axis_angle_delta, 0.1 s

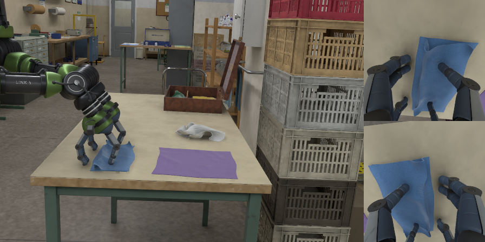R 481 -61 867, -1 1 -100, -100 1 1, 59, tips 0 -40 146, 12 37 147, -12 36 147. L 484 78 868, -1 0 -100, 100 5 -1, 55, tips 0 37 145, 12 -36 147, -12 -36 147. Base. Camera 675 -1201 1286, 5 97 -25, 100 -4 5

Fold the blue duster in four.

right position: 0.0 -0.1 0.7; rotation: -0.64 0.34 -0.69 0.7; gripper: 5.0; thumb: 0.0 0.7 -0.1; index: 0.0 -0.5 -0.1; middle: 0.0 -0.6 -0.1
left position: 0.0 0.0 0.9; rotation: 0.00 0.13 0.99 0.5; gripper: 5.5; thumb: 0.0 -0.1 0.0; index: 0.0 0.0 0.0; middle: 0.0 0.0 0.0
base: 0.0 0.0 0.0
